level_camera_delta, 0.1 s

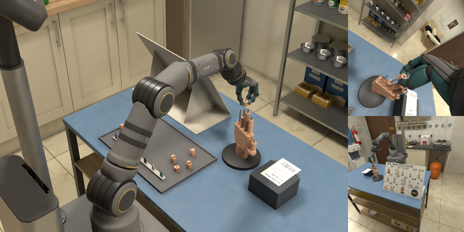R 234 871 1260, 0 100 0, 92 0 39, 11, tips 12 26 104, 20 48 105, 5 50 105. Base. Camera 1111, 0 59 80, 100 0 0

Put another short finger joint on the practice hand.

R500500500500500500489t500507498i499497499m500496498 B500500500
